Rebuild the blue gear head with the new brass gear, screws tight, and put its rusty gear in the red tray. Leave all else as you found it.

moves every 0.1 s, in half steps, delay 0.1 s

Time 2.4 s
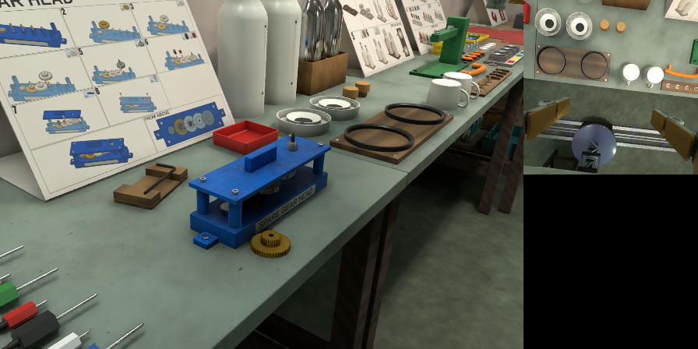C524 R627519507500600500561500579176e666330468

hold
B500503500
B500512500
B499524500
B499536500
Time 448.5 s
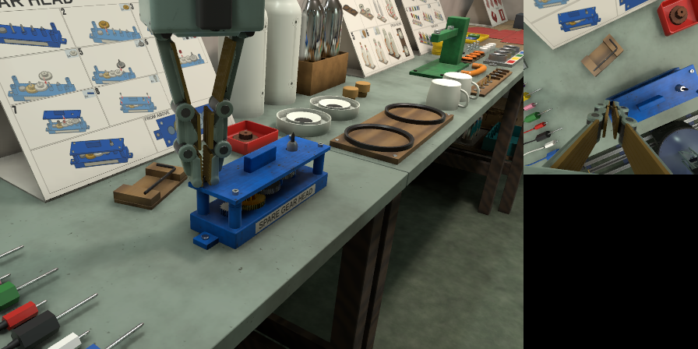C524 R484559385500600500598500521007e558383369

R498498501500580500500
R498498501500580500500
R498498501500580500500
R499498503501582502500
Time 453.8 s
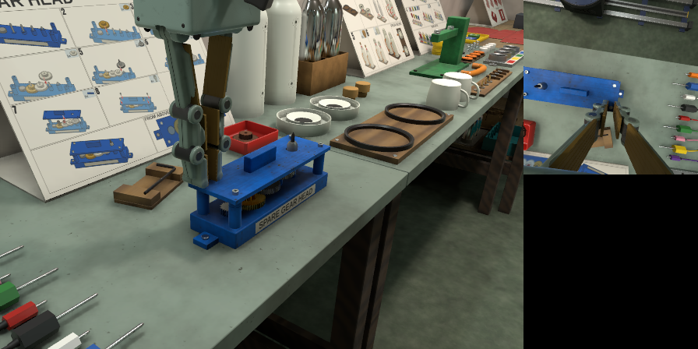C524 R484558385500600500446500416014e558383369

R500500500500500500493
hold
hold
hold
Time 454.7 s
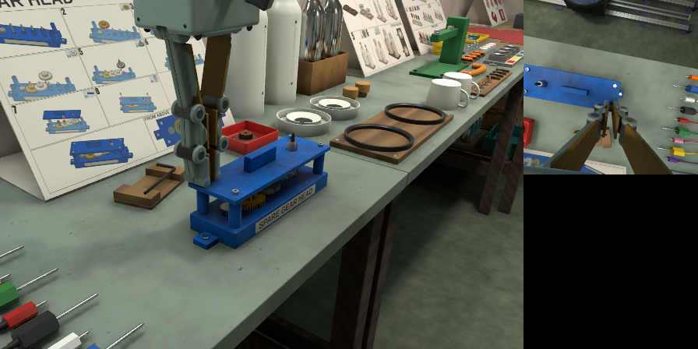C524 R484558385500600500433500426007e558383369

R500500500500582500500
R500500500500580500500
R500500500500580500500
R500500500500580500500
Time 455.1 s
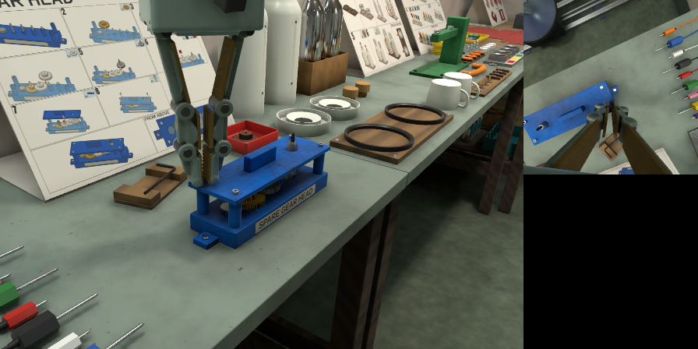C524 R484558385500600500402500478007e558383369

R500500500500582500500
R500500500500582500500
R500500500500580500500
R500500500500580500500
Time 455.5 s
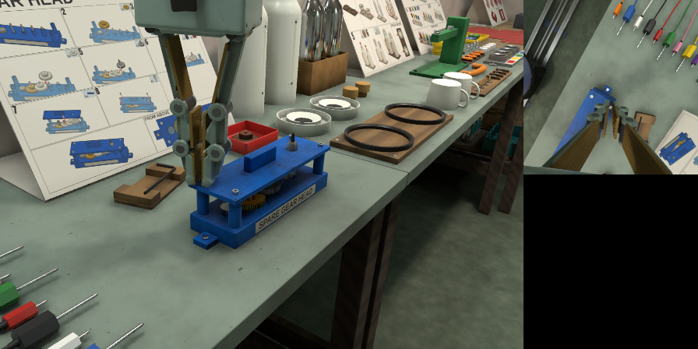C524 R484558385500600500408500539007e558383369

R500500500500580500500
R498500501500580500500
R498500501500580500500
R498500501500580500500
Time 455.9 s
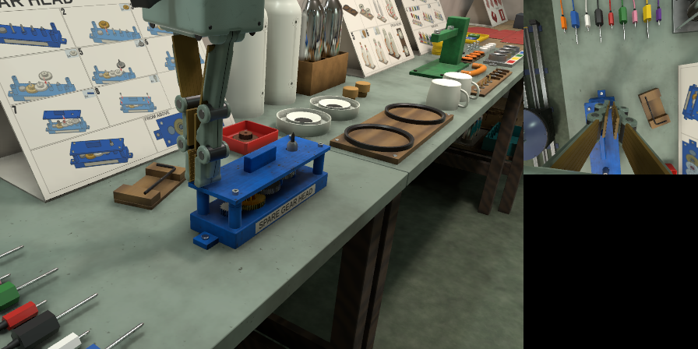C524 R484558385500600500447500585007e558383369

R498500501500582500500
R498500501500582500500
R498500501500580500500
R498500501500580500500
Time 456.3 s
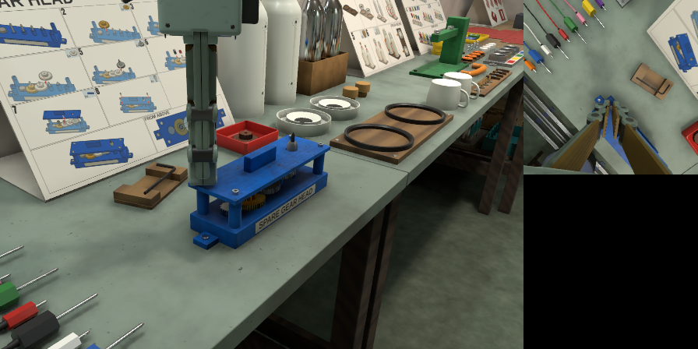C524 R484558385500600500506500600007e558383369

R498500501500580500500
R498500501501580502500
R498500501501580502500
R498498501498580501500
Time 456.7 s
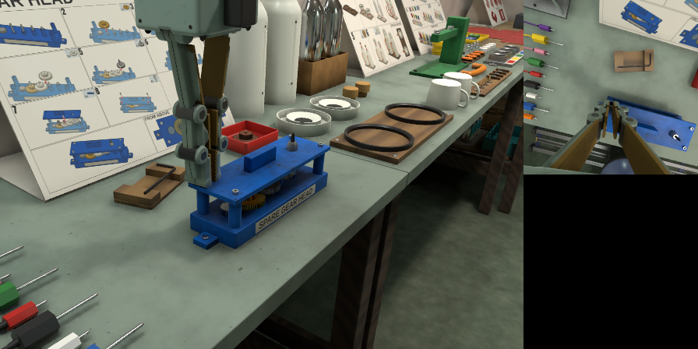C524 R484558385500600500562500579007e558383368

R498498501498582501500
R499498503500582500500
R499498503500580500500
R498498501500580500500
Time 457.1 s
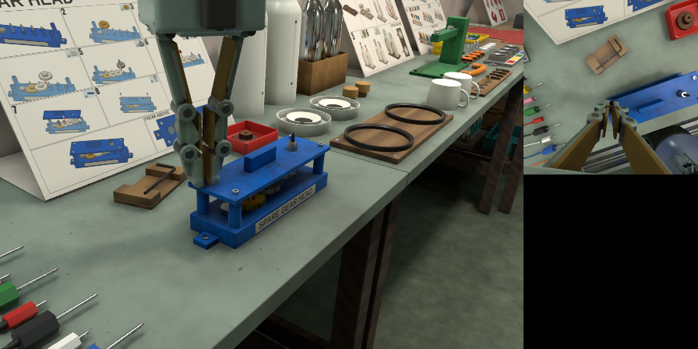C524 R484559385500600500596500529007e558383369

R498498501500582500500
R498498501500580500500
R499498503501580502500
R499498503501580502500
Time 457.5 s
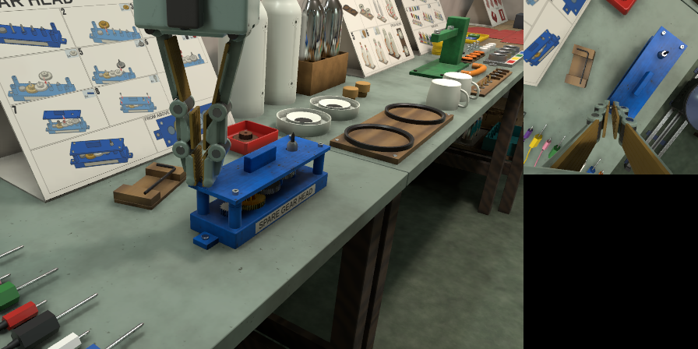C524 R484559385500600500595500468007e558383369

R501498502500582500500
R498498501500580500500
R500498500500580500500
R501498502500580500500
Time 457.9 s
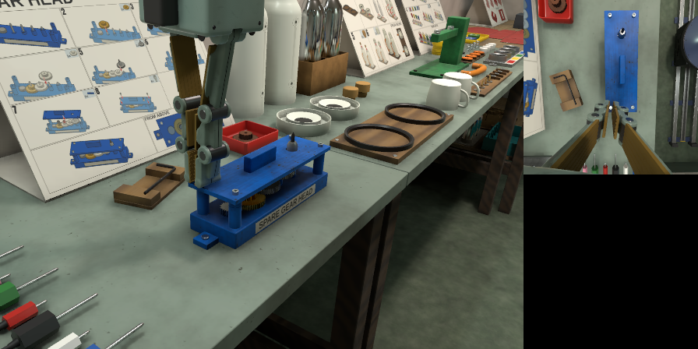C524 R484559385500600500560500420007e558383369

R501498502500582500507
R501498502500560500500
R500498500500526500500
hold
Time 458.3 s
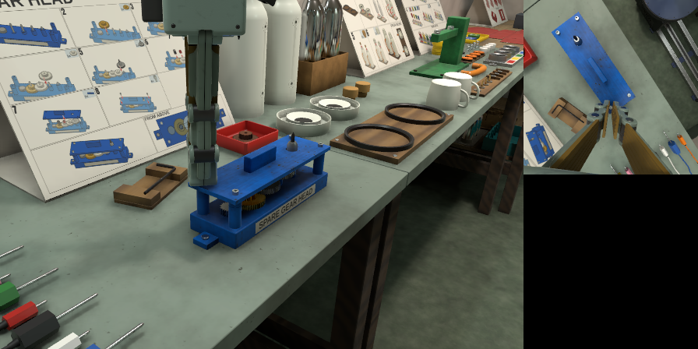C524 R484559385500600500514500401012e558383369

R500500500
hold
hold
R500500500500494500500
R500500500500466500500
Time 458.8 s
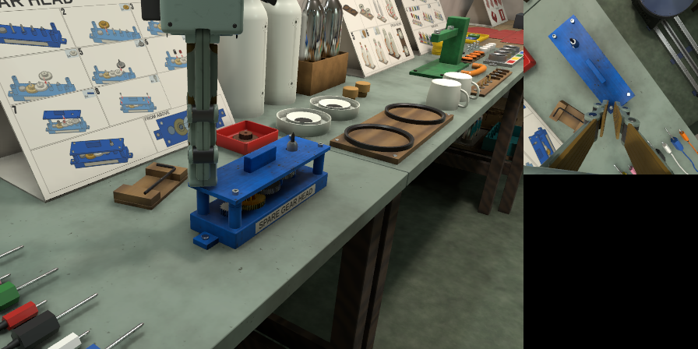C524 R484558385500600500514500401014e558383369

R500500500500436500500
R500500500500422500500
R500500500500418500500
R500500500500418500500
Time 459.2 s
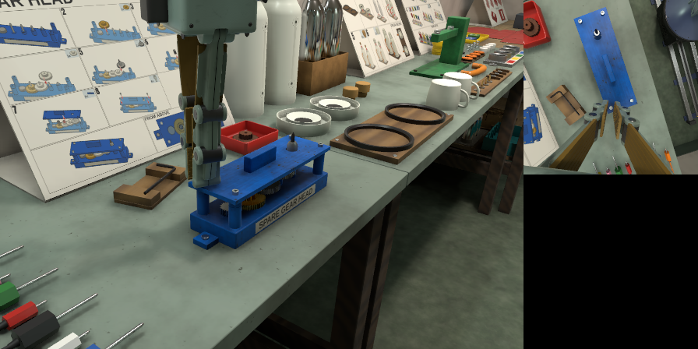C524 R484558385500600500557500418014e558383369

R500500500500420500500
R500500500500420500500
R500500500500418500500
R500500500500420500500
